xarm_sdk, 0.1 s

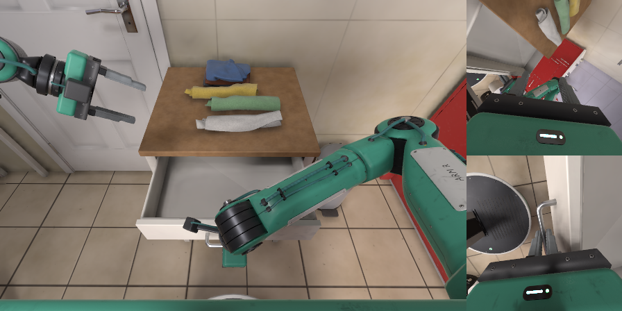R 324 9 723, 17 10 -98, 99 0 17, 10. L 520 208 1011, 20 -81 -56, 45 -43 78, 64. Base. Head 0 50. Camera 132 2 1307, 64 0 -77, 0 -100 0
right.set_servo_cartesian([324.0, 8.6, 723.4, 170.0, -5.4, 91.0])
right.set_gripper_position(75)
left.set_servo_cartesian([520.5, 208.4, 1011.0, 125.5, 16.3, 25.1])
left.set_gripper_position(491)
base.move(0.0, 0.0, 0.0)
head.move(0.0, 50.0)

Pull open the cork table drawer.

right.set_servo_cartesian([316.1, 9.2, 722.3, 171.0, -5.9, 90.4])
right.set_gripper_position(0)
left.set_servo_cartesian([520.3, 208.4, 1011.1, 125.5, 16.3, 25.1])
base.move(0.1, 0.0, 0.0)
